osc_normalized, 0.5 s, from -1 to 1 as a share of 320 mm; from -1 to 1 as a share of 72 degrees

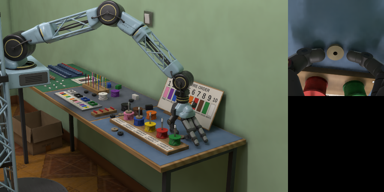R 674 -563 10, 0 -1 -100, 23 -97 1, 41, tips 0 -33 158, 30 125 157, 0 31 160, -30 125 157. Base. Camera -384 -2140 821, 45 84 -31, 88 -47 1

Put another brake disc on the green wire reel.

[0.000, -0.001, -0.017, 0.000, 0.000, 0.000, 0.65, 0.000, 0.028, -0.001, 0.000, 0.000, 0.000, 0.000, -0.027, 0.000, 0.000, 0.000, 0.000, 0.000, 0.000, 0.000]
